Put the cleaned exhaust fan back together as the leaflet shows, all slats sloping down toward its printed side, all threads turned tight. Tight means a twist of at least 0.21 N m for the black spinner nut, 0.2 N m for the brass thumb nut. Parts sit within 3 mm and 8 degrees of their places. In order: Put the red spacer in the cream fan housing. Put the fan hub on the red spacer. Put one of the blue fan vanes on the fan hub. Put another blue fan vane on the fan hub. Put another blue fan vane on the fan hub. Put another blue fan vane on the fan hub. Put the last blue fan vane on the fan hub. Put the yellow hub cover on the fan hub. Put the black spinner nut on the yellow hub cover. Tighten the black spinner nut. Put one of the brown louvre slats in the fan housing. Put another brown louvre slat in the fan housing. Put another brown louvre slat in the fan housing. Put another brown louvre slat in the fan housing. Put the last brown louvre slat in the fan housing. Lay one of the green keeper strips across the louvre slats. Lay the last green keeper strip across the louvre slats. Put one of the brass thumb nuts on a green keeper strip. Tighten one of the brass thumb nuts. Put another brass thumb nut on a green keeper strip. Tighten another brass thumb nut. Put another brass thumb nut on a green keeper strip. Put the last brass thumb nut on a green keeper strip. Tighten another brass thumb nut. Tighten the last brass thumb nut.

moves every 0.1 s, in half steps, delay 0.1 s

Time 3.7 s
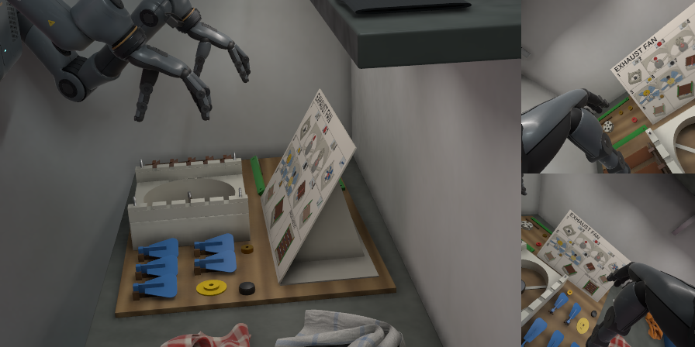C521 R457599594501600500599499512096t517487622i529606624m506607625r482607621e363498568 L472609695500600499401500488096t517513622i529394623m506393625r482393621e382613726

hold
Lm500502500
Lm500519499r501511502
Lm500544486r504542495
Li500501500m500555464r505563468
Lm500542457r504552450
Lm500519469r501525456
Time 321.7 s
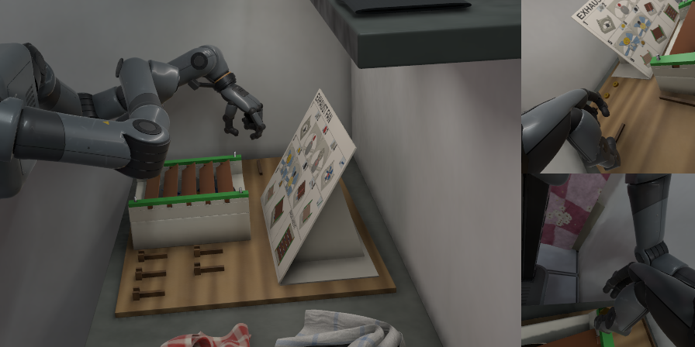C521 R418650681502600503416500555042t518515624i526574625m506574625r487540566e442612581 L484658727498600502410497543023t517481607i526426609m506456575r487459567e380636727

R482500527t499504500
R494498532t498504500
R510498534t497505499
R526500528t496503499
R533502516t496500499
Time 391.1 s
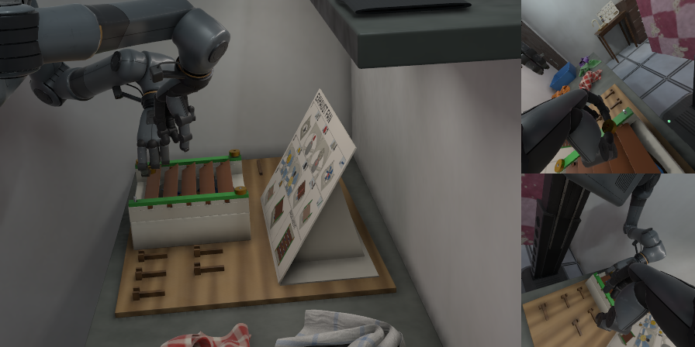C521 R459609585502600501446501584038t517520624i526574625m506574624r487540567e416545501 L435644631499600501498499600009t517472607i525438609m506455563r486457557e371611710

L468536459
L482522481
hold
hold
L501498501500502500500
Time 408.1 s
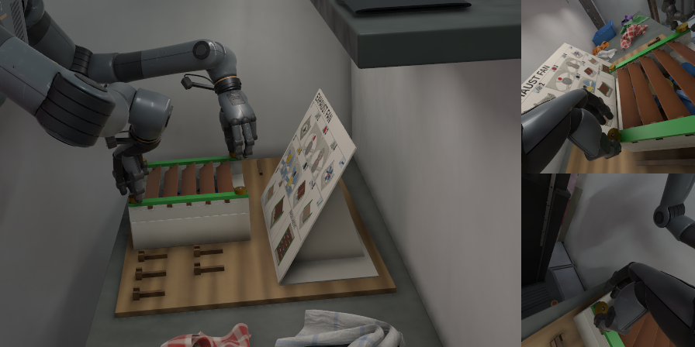C521 R428650627501600501445500584040t519518624i526574625m506574624r487540567e431576523 L479650683500600500455500589040t516483624i526426625m506426625r487459567e384604716

Rt499504500 Lt501496499
hold
Rt499504499
R499500501t499505499 Lt501496500
R489500499t499505499 L509498498
R476498497 L523498498t500495500
R467498503t500506499 L529500493
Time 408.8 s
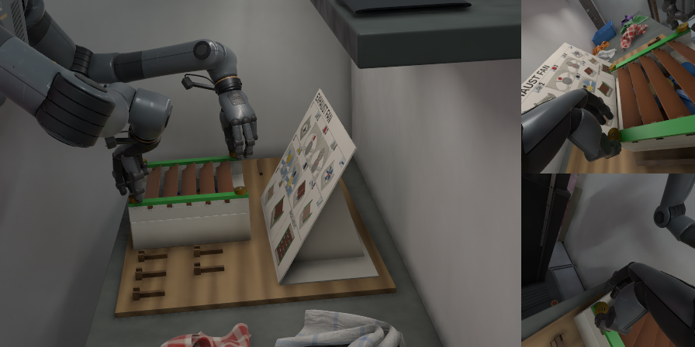C521 R427650627501600501445500584039t517518624i526574625m506574624r487540567e430576523 L480650683499600500455500589040t518482624i526426625m506426625r487459567e384604716

R467500514 L528500480t499493499
R476500527t501508499 L518500470
R491500535t499508499 L504502466t502493499
R507500534t499506499 L489502473
R523500528t497503500 L477500478t501500500e479514492
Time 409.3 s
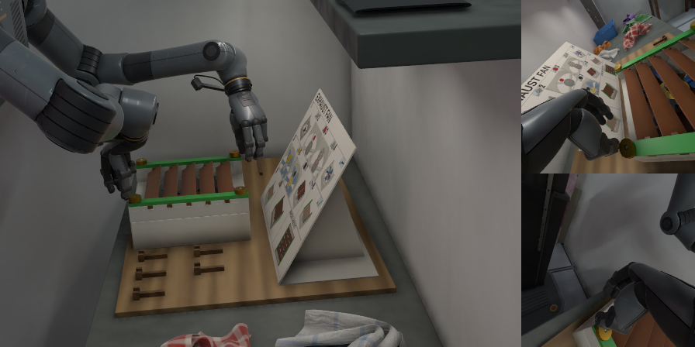C521 R421650632501600501445500584034t518523623i526574625m506574624r487540567e431580527 L485650676500600500455500589034t517476623i526426625m506426625r487459567e389604713

R529500514t499498501 L471500489t500503501
R531500499t500496501 L467500503t500504501
R528500486t500496500 L472500517
R522500474t500494500 L480500529t500505500
R509500468t501493501 L497500535t499507500
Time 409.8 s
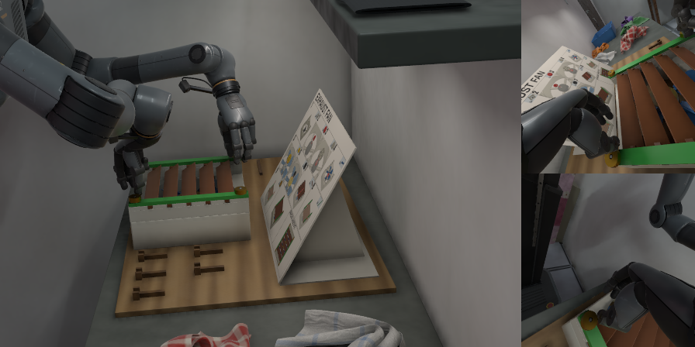C521 R428650633501600501445499584032t516525623i526574625m506574624r487540567e433579529 L478650675500600500455500589032t518474623i526426625m506426625r487459567e383606713

R492502464t502492501 L513500535t497508500
R479504471t502493501 L526500528t495508501
R468504483t503495501e489498483 L535502514t494506501
R466504498e496502496 L536502497
R470502514 L531500483t498499500
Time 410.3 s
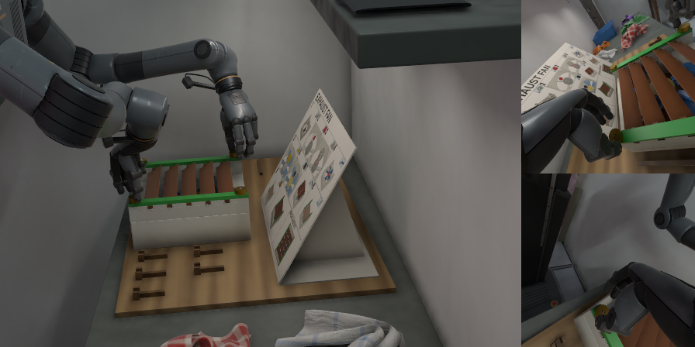C521 R425649627502600501445500584042t516515624i526574625m506574624r487540567e430577523 L481650682500600500455500589042t516484624i526426625m506426625r487459567e385604715

R478500526t501503500 L517500474t500497500
R491500532t500505500 L503498468t501496500
R507500531t499506499 L489500470t502496500
R523500528t496507499 L477502478t504496499
R535498517501498499500 L468504491t505497500
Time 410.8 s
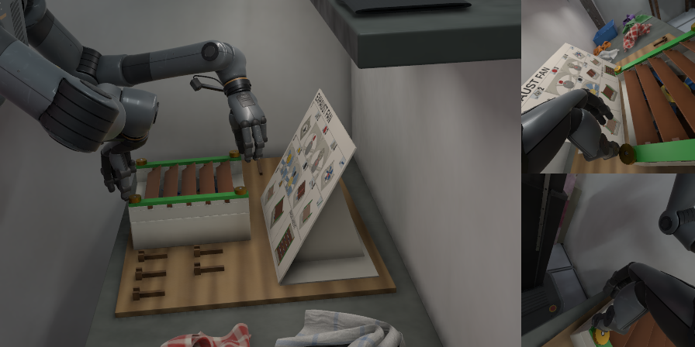C521 R422650633501600501446500584038t522519624i526574625m506574624r487540567e432580529 L484649675500600500455500590038t512481624i526426625m506426625r487459567e388605712

R538500500t494501500 L464504505t506499500
R530500486t496498500 L471500518t502501500
R521500473t497496501 L482500527t501504501
R509500468t500496500 L496502534t500507501
R492502467t501495501 L511502536t499508501
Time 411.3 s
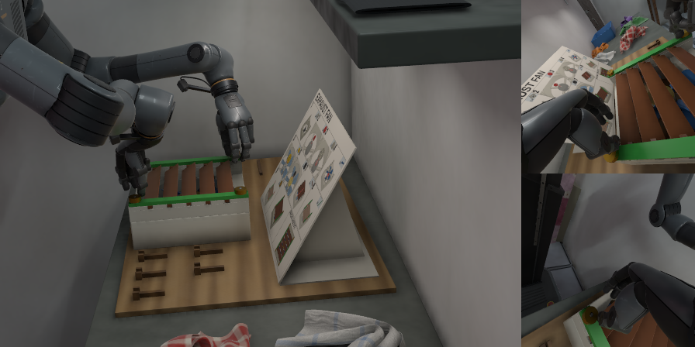C521 R429649632501600502445499583034t514524623i526574625m506574624r487540567e433578528 L477650677500600500455500589032t519474623i526426625m506426625r487459567e382606714

R480502475t502497500 L525502531t496509501
R469502487t503498501 L535502517t495508501
R469502501t504501500 L537502499t495503500
R470502514 L531500483t496500500
R475502526t504506500 L518498473t498497500
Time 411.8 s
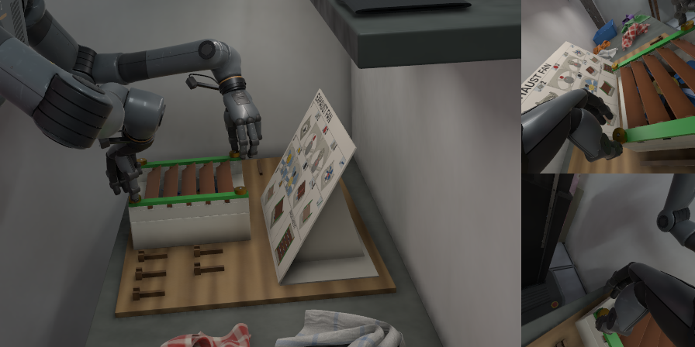C521 R424649627502600501445500583043t515514624i526574625m506574624r487540567e430577522 L483650682499600500455500589043t517486624i526426625m506426625r487459567e387604714

R487502533t502508500 L503498468t499497500
R505500536t500508499 L487500471t501496500
R523500531t498506499 L476502479t502496500
R533500519t496504499 L468504489t504497500
R534500502t498499500 L464504503t505499500
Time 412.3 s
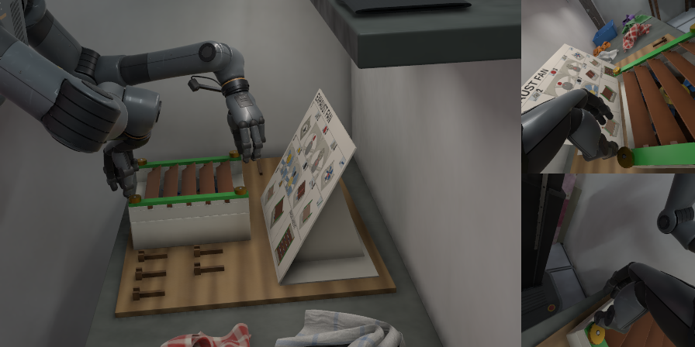C521 R423650634501600501445500583035t519522623i526574625m506574624r487540567e432580528 L484649675500600500456500590038t512480623i526426625m506426625r487459567e388605712

R528498486t498496501 L468502518t505501500
R520498474t498494501 L479502530t504504500
R507500466t499493501 L494502538t502507501
R493504466t500492501 L510502537t500509501
R487504474t502493501 L517502528t497509501
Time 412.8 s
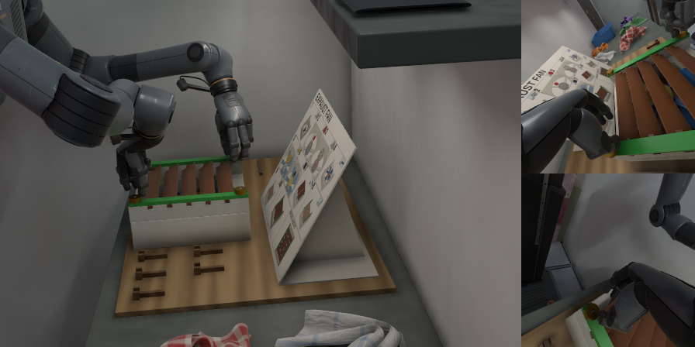C521 R429649629502600502445500583035t515522623i526574625m506574624r487540567e431577524 L477650680500600500455500589033t521476623i526426625m506426625r487459567e383605715

Rt502495501 Lt496507501
R497504497t503498500 L505502506
Rt501501500 Lt497501500
Rt500503499 Lt498497500
R492498500t500503500 L496498504496500498500t499493500i500505500m500505500
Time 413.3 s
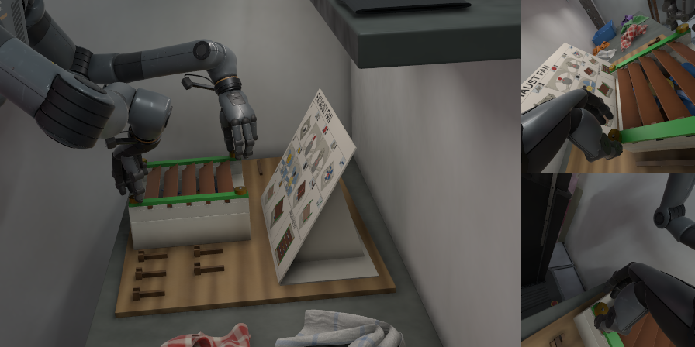C521 R428650627501600501445499583041t517516624i526574625m506574624r487540567e430577523 L480650682499600500455500589042t517485624i526426625m506426625r487459567e384604715

R479500498t500504500 L494496508489502494500t500487500
R470502503 L491498514483502491500t501494500i500505500m500505500
R468502515t501505499 L491500517481502491500t501501499i500505500m500505500
R476500527t501507499 L492502512485502492500t501495499i500501500m500501500
R491500535t500508499e516506529 L497504508t501483496i500506499m500506498r500500498
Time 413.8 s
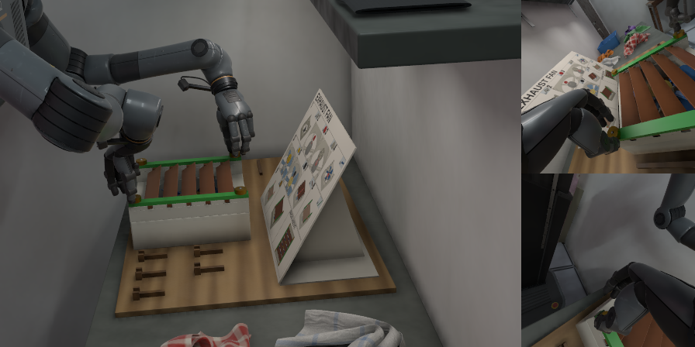C521 R423650627502600501445500583042t517515624i526574625m506574624r487540567e429578523 L478650684505599489457512589028t517477624i525432625m506432625r487459567e380605716

R508502536t498507499e517504531 L500506503t502470491i499511496m500511495r500500497
R524500529 L501508501t500500501i500501500m500502500r500501500
R530500516t498500500 L503508497t500501501i500499501m500499501r500500501
R536500497t500497501 L502510496i500498501r500500499
R532500485 L502510496t500496499i500501500m500502500
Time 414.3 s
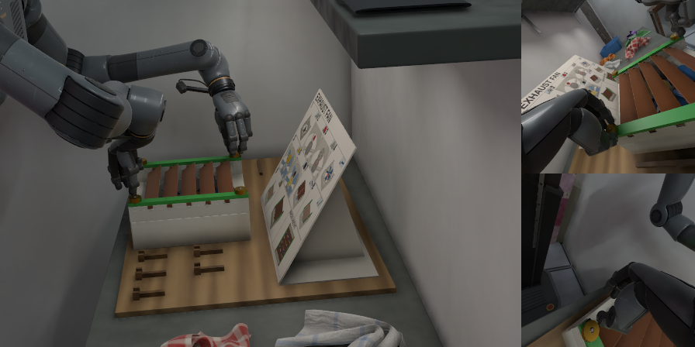C521 R425650635501600501445500583034t516523623i526574625m506574624r487540567e433579530 L478650686507599486457516589016t517469623i525437624m506436624r487460566e379605716

R522500474 L501510499t500495499i500503500
R507502469t500496500 Lt501493498m500503499r500500499
R492502467t501496500 L500504500t501492498i500505499r500500499
R479502471 L500504500501510501500t501491498i499506498m500504499
R467502481t503497500 L501504499501528501500t501491497i499507498r500499499
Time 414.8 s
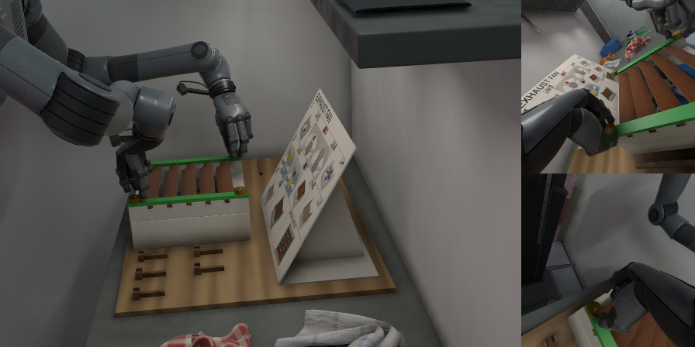C521 R429650629502600502445500583037t514520623i526574625m506574624r487540567e431577525 L478651685507599486457516589017t517469623i525435625m506437624r487460564e379606716

R465502500t504499500 L501502499500540500500t501490497m500505499
R469502517t503501500 L500502500499544501500t501488497r500500499
R479502527t502503500 L501504501499544501500t501486496i499506498r500500499
R491500532t500505500 L500504500501544501500
R507500531t498506500 L501502499501544501500t501485496i499508498m500505498r500500499
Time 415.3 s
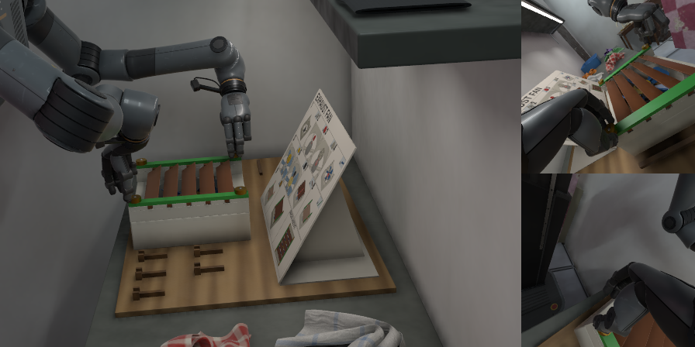C521 R421650629501600501445500583042t520515624i526574625m506574624r487540567e430579524 L478651685502599484490516598016t517469623i525436624m506438624r487459562e390601716

R524500527t496506500 L501504499501546501500t501484495m500506497
R536500516 L500504500500534500500
R535500500t497500500 L499502499499516501500t502482494i499510497m500507497r500500499
R530500486
R520500474t499497500 Lt502481494i499511497m500509497
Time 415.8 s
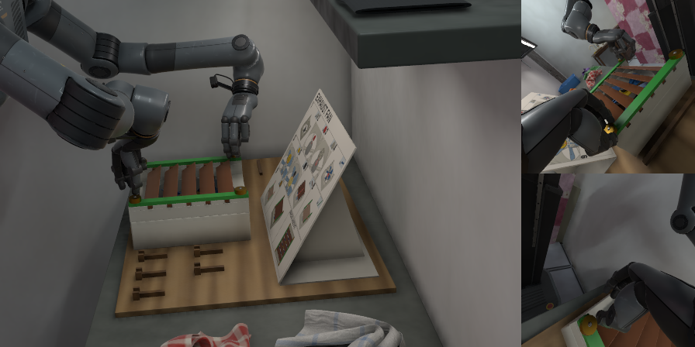C521 R427650634501600501445500583034t517523623i526574625m506574624r487540567e433579529 L478651686497599485521516596015t517469623i525436625m506437624r487459561e401597713

R506500468 Lt502480493r500499499
R490500468t500497500
R479502474t502497500 Lt503478492i499512496m500510496
R468502486
R465502500 Lt503476491i499513495r500500499
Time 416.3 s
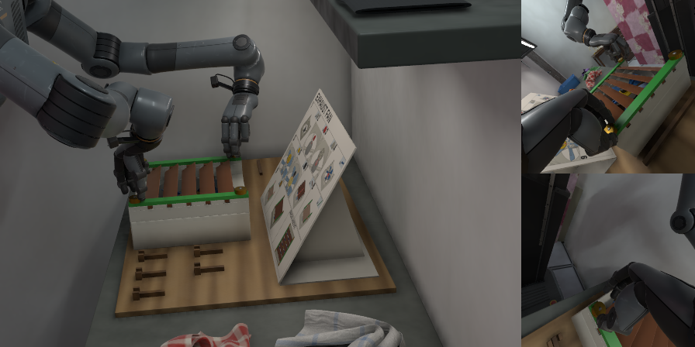C521 R428650627502600502445500583039t514518623i526574625m506574624r487540567e430577523 L478651686496599485521516596015t517469623i525437625m506438624r487458560e402597713

R468500515t503503500
R476500527t502506500 Lt503474490i499513495m500511495r500500499
R488500535t501507500 Lt503473489r500500499
R507500534t499508500 Lt503472488i499514495m500512494
R524500529t497507500
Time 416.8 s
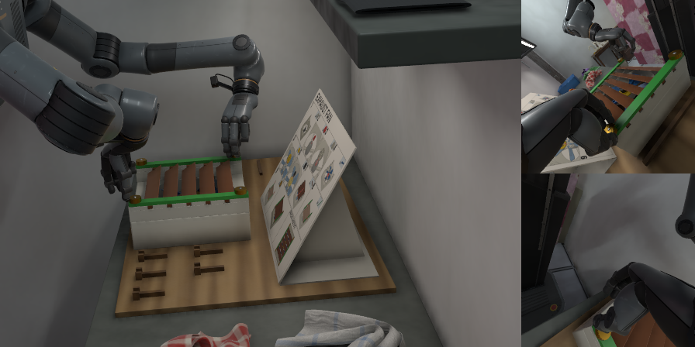C521 R421650631501600501445500583041t521516624i526574625m506574624r487540567e430580526 L478651686497599485521515596014t517469623i525437624m506438624r487458559e402597713

R533500519t495504500 Lt504470488i499515495m500513494
R534500502t498500500
R529500487t498497500 Lt505469487i499517494m500514494r500499499
R520500474t500497500 Lt505468486m500515493
R506500468t500496500
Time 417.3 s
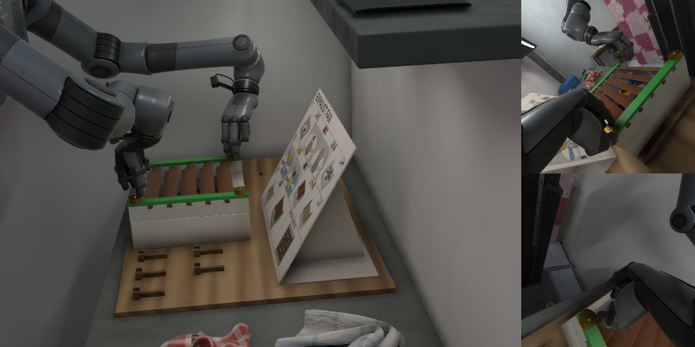C521 R428650634501600501445499583034t517523624i526574625m506574624r487540567e432579529 L478651686497599485521516596014t517468623i525437624m506438624r487458558e402597713

R492500467t501497500e491484473 Lt505467484i499518493r500500499
R486500475t502497500
R491502487t503498500
Rt503500500
hold
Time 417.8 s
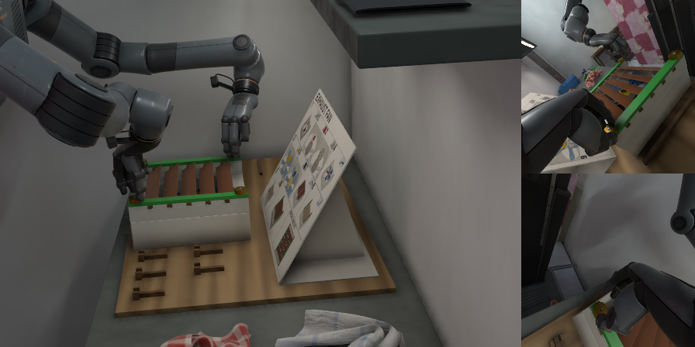C521 R428650627501600502445500583039t516518623i526574625m506574624r487540567e431576523 L478651686497599485521516596014t517468623i525437624m506438624r486457557e402597713

hold
Rt500502500
hold
Rt500503500
hold
Rt500503500
Rt500503500
R500498497506502503500t500501500i499494500m500495500 Lt502483494i499509497m500508496
R503494492512506508500t499500500 Lt500499500i500501500m500501500
R508496485517508509500i499494500 L499498499t500501500i500499500m500499500
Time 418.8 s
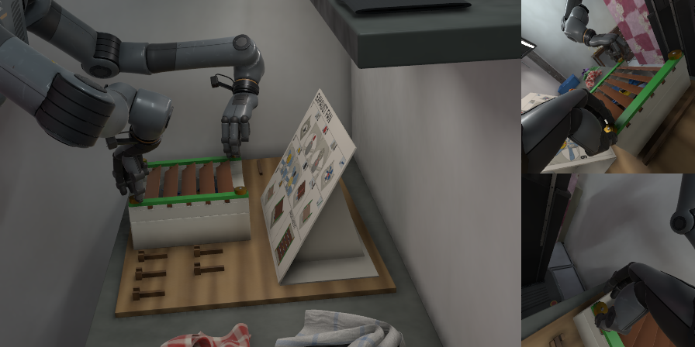C521 R428650627500600503445498584038t517518624i526573625m506573624r487540567e430576523 L478651686496599485521516596014t517468623i525437624m506438624r486457557e402597713

R509498481517508509500i500495500m500495500 L499492499t500501500i500498500m500498500
R508500485512508508500t500505499i500497499m500499499 L499488499506480500500t500501500i500498500m500498500
R503502494507504505500t501517497i499492498m500494498r500500498 L500488500511446498500t500501500i500497500m500498500
R497506500t500505500i500499500m500498500r500501500 L500490494517420498500t500508500i501492500m500492500r500501504
R497506503t500503500r500500501 L503494486521410502500t500510500m500492500r500502506e420534508
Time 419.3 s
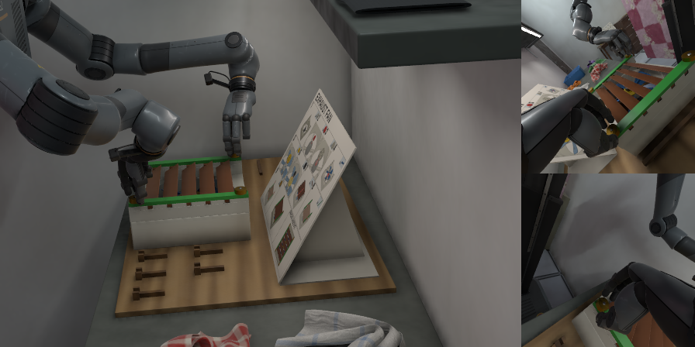C521 R430649624494599515451484586025t517524623i525564624m506566623r487540566e425576516 L478650685499599489503511599021t517472623i525434625m506435624r486457557e395599715

R500506500i500502500m500502501r500500501 L508498482515428502500t500508500m500493500r500502507
R501508499t501510498i500496499m500496499r500500498 L509504486507464499500t500503500r500501505
Rt502521494i499488497m500490497r500500497 L505508493503492500500r500500504
R501504499t503528490i499484495m500487495r500500497 L503506497
Rt504529488i499482493m500488494r500500497 L510502499
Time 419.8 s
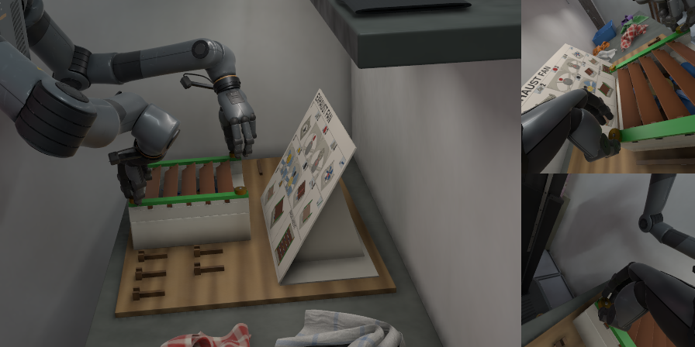C521 R429651624493599515451483586016t517530622i525563624m506562623r487540565e425577517 L479650683500600500455500589038t516481623i526427625m506426624r487460565e383604716

Rt504530487i498481493m500488494r500500497 L523502498
R501504501500510500500t505532486i498480492m500486493r500500497 L531502493
R501504501500526500500m500486494r500500497 L531502483t500497500
R501504501499538499500 L518500473
R501504501499542499500r500501497 L503500468
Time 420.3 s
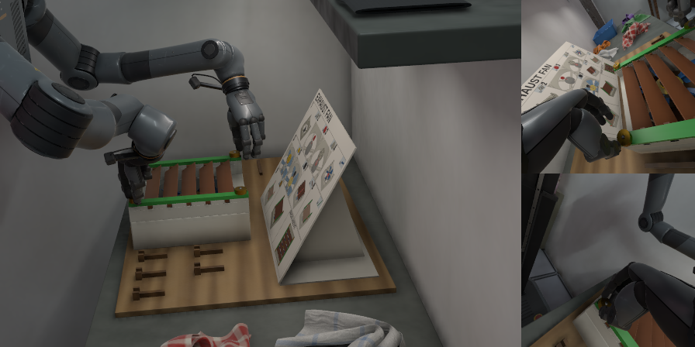C521 R429651624495599516459483590013t516531622i525561624m506561623r487540560e423577515 L485650681500600501456500590039t516482623i526427625m506426624r487459566e389603714

R501504501500542500500 L489502473
R501504501500542500500 L477502478
R501504501499542499500i499482493r500501499 L469502490
R500506503499544499500t506533485i499486495 L469502504t501501500
R503508503499534499500 L475500520
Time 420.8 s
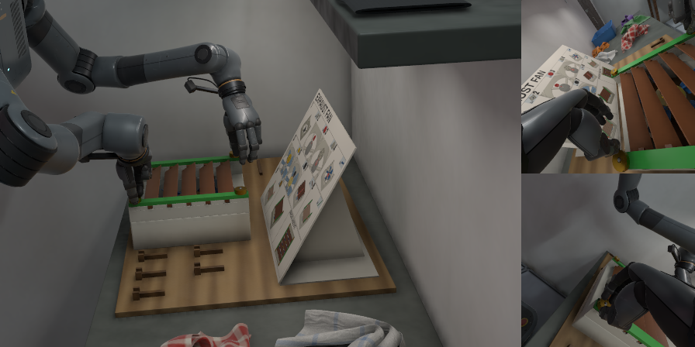C521 R429650624501599517495483598011t515532622i525558623m506560624r487542557e410586508 L481650674500600501456500590036t516479623i526427625m506426624r487459566e386605713

R503508503 L483502532
Rt507527488m500486492r500501499 L498502537t500504501
R504510504499502501500 L515504538t499506501
Rt505524488i499484493 L520502525
L513502515t497503500
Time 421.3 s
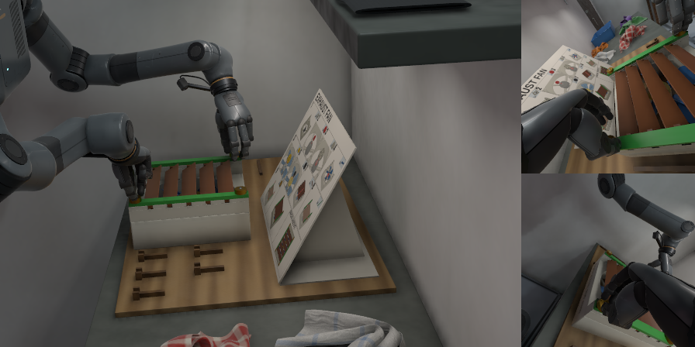C521 R429650624504599516510484598004t515538620i525558624m506560624r486543556e402591508 L478650681500600500456500590036t519479624i526427625m506426624r487459566e383604716

hold
L504502502t498500500
Lt500499500
Lt500498500
hold
Lt501497500
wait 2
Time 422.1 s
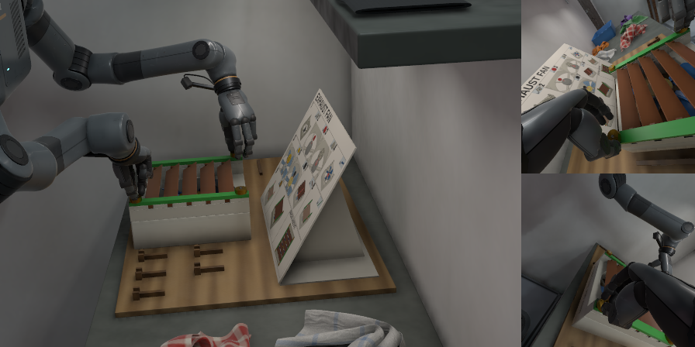C521 R429650624504599516510484598004t515538620i525558624m506561624r486543556e402592508 L480650683500600501456500590038t516481624i526427625m506426624r487459566e384604716

R501510499 Lt501497500
hold
L501502499
hold
Lt501497499
hold
L503502500
R501510499500500500500t505523490i499485494 L503502500497500500500t501499500i500503500m500502500
R503504500500498500500t504516494i499490496m500490495r500499503 L500498506492508497500t500500501i500505500m500504500
R506500503500494500500t502501500i500500499m500499498r500499505 L497498514485516495500m500504500
R506498503500476500500t501490503i501507500m500505500r500498509 L496500520480520493500i500505500m500504500
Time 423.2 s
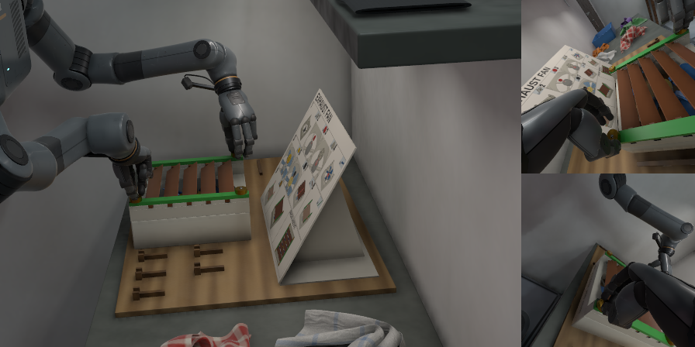C521 R429650624504599516509484598004t516539621i525558624m506561624r487542558e403591508 L479650683502600496459504591035t517481624i526430625m506429624r487459566e384604716

R504500502500458500500t501491503i501506501m500503501r500498507 L496502520482520495500i500504500m500504500
R503502500500444500500t500489503i501506502m500505502r500499505e597424523 L499504514489512497500t500500499m500504500
R506508497499440501500t500490503i500502501m500502501 L501504504t500492499m500501500
R504512496500460503500t499489502m500501500r500500501 L500506500t501480496i499507498m500506498r500500498
R504516496t497488503 L500508500t500495500i500501500m500501500r500500501
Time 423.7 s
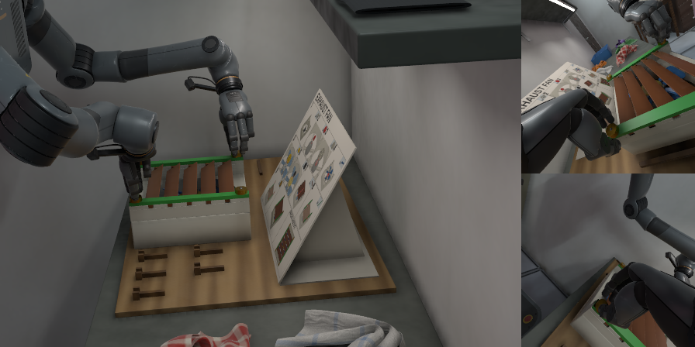C521 R430649625498599516468484593015t520534623i525565625m506565625r487541566e424575514 L479650686504599485470516594026t517477623i525435625m506434624r487459566e385603716

R502522496t496488502 L500510500t500501500i500501500
R503524497t497494502i500496500m500497500 L501510501t501500500i500502500m500501500r500501500
Rt498499502i499494500m500495500 Lt500496499i500504499r500500498
R504524499t498494502i499494500m500495500 L504506502t500494499m500504499r500500497
Ri499493500m500495500 Lt500494499i500504499m500504499
